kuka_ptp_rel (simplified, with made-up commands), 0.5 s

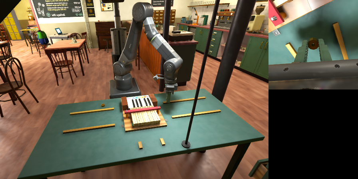R joints -43 34 96 0 50 -28, 428 252 827, 0 0 -100, -94 33 0, 23. Torso joints 355. Base. Camera 1131 -67 1323, -86 13 -49, 16 99 -3

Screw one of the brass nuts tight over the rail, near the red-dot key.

PTP_REL {A1 0.51, A2 -3.84, A3 -2.01, A4 -0.11, A5 5.82, A6 -39.98}
GRIP(0.1)
